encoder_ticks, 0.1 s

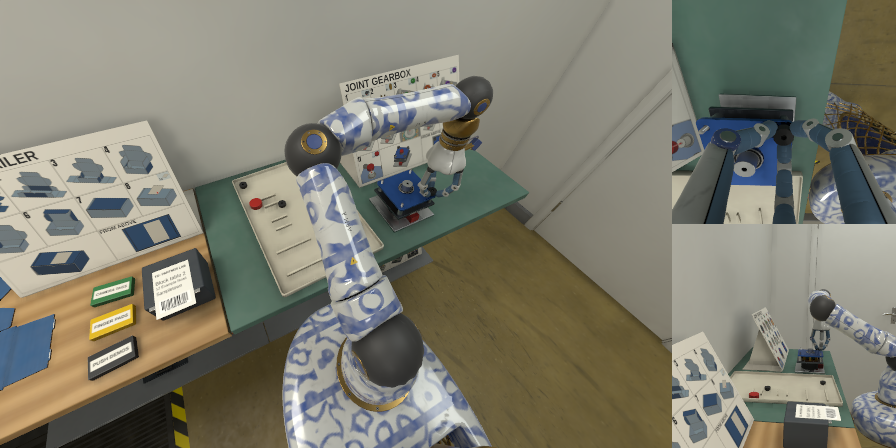R joints -4 61 -98 100 61 92 109, 338 -339 99, 0 0 -100, -88 47 0, 18, tips 0 -17 147, 15 8 146, -14 9 146. Torso joints 447. Base. Camera 6 117 613, 54 -27 -80, -45 -89 0
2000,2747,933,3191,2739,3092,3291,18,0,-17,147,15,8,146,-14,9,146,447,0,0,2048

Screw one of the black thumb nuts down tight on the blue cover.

2006,2794,893,3194,2775,3136,3575,3,0,-7,143,3,2,141,-4,0,140,447,0,0,2048
